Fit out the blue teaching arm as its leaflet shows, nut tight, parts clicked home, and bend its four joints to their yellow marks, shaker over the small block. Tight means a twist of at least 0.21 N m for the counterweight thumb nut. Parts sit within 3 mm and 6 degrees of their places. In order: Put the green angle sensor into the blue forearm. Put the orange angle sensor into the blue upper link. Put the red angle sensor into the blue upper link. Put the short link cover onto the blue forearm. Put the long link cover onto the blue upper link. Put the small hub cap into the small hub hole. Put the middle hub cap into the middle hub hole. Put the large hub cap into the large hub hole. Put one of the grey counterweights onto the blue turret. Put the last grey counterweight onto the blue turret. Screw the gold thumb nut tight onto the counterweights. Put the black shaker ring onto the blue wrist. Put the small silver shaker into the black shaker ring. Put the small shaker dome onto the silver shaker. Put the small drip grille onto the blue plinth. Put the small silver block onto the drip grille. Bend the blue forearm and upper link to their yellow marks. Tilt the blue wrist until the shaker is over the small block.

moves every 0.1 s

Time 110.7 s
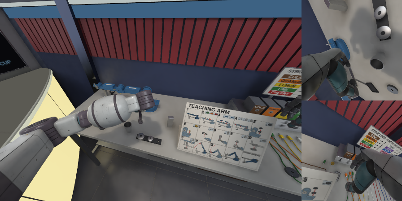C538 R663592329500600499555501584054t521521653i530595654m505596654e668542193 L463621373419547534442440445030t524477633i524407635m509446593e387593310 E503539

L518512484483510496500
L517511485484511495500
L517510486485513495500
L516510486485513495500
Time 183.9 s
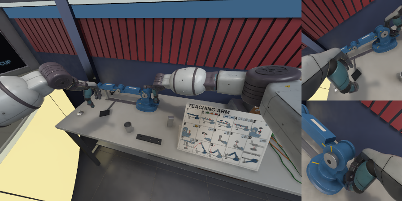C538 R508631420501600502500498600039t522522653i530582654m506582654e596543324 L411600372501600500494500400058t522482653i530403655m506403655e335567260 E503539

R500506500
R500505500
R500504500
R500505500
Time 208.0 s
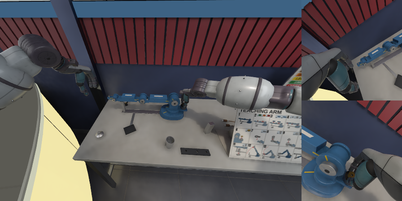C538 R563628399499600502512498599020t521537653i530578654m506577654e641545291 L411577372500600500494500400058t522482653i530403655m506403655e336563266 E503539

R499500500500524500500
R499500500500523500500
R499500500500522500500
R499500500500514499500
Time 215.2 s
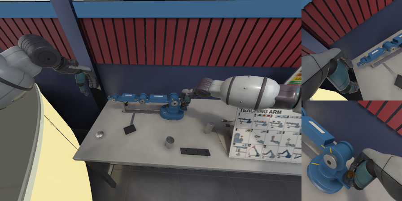C538 R563628399499600502489498599022t520537652i530580654m506579653e643543289 L411577372501600500494500400058t522482653i530403655m506403655e336563266 E503539

R499500501500531501500i500495499
R499500501500532500500t502507499i500494499m500498500e487504515
R499500501500531500500t502509498i500493498
R499500501500528500500t502507499i500495499
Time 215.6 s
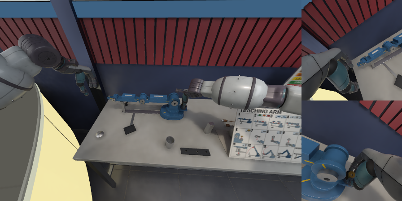C538 R563628399498600503532498595021t520537653i530579654m506578654e638545294 L411577372500600500494500400058t522482653i530403655m506403655e337563266 E503539

R499500501500515499500t501502500i500499500m500500499
R500500500500499499500t500499500i500501500m500501500e498497502
R500500500500484499500i500501500m500501500e508494492
R501500500500474499500i500501500
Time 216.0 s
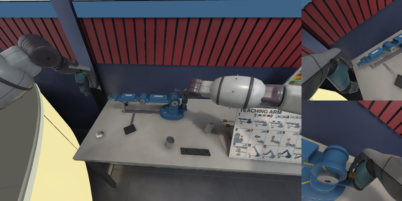C538 R563628399499600503526498596024t520535653i530580654m506580654e637545295 L411577372501600500494500400058t522482653i530403655m506403655e337563266 E503539

R501500499500470499500
R501500499500469499500e513495485
R502500500500469500500
R501500500501471500500t501499500i499499500m500501500
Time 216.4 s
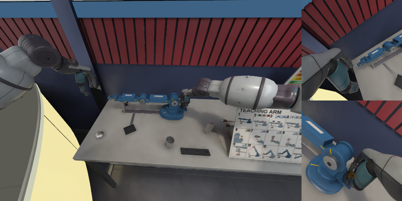C538 R563628399500600502483498598025t520535653i530581654m506580654e642543290 L411577372501600500494500400058t522482653i530403655m506403655e336563266 E503539

R501500500501485501500t501502500e504496495
R501500500500501501500t502507499i500496499m500499500
R500499500500516501500t502512497i500493498m500496499
R499501500500526501500t501507499i500496499m500498500
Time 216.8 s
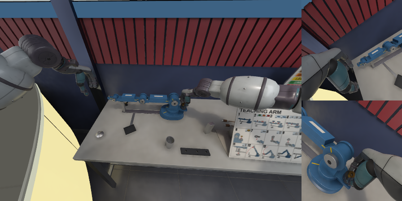C538 R563629399500600503489497599021t521537652i530580654m506579654e643543289 L411577372501600500494500400058t522482653i530403655m506403655e336563266 E503539

R499500501500531501500t501506499i500495499m500499500e490505512
R499500501500532501500t501508499i500494499m500498500
R499500501500531500500t502510497i499493498m500498499
R499500501499528500500t502508498i499495498e483502518
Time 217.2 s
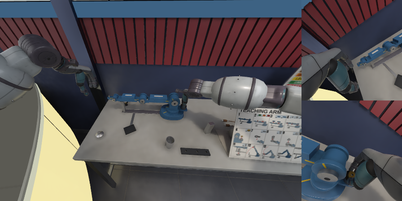C538 R563628399499600503532498595021t520538653i530579654m506579654e638545294 L411577372500600500494500400058t522482653i530403655m506403655e336563266 E503539

Rt501502500i500499500m500499500
R500499501500499499500t500499500i501501500m500501500
R500500500500484499500t501499500
R501500499500474499500t501499500i500501500m500502500
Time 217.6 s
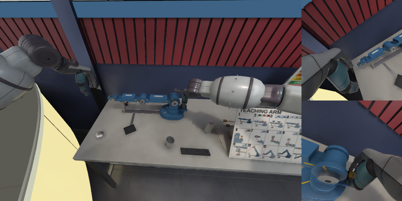C538 R563629399500600502526498596024t520535653i531581654m505580654e637545296 L411577372501600500494500400058t522482653i530403655m506403655e337563266 E503539

R502500499500470499500i500501500e515495484
R502500500501469499500i500501500m500501500
R501500500501469500500
R501500500500471500500t501500500i499499500m500499500e508493490
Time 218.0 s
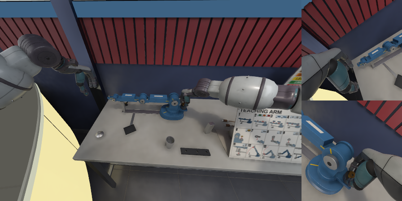C538 R563628399500600503483497598026t521535653i531582654m505581654e642543290 L411577372501600500494500400058t522482653i530403655m506403655e336563266 E503539

R501499500500485501500t501501500i499500500m500501500
R501499500500501501500t501506499i499497499m500499500
R500501500500516501500t501512497i500494498m500498499
R499500501500526501500e494504508
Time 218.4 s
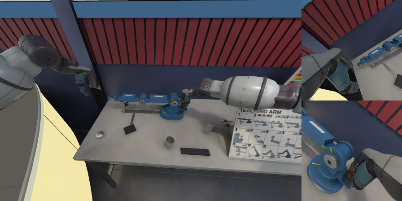C538 R563629399500600503489497599022t521537653i530580654m505580653e643543289 L411577372501600500494500400058t522482653i530403655m506403655e336563266 E503539

R499500501500531501500
R499500501500531501500t502510498i499494499m500498500
R499499502500531500500t503511497i499493498e484503517
R500500502500529500500
